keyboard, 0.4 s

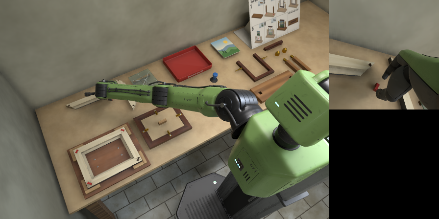R -279 1063 777, 2 100 3, 2 -3 100, 15, tips 15 26 125, 15 69 125, 6 43 74, -10 40 65. Base. Camera 1922, 1 84 54, 100 -1 0

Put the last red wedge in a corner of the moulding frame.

> a2 f16 s1 k2 j1 x9 thumb 0 8 0 index 0 -6 0
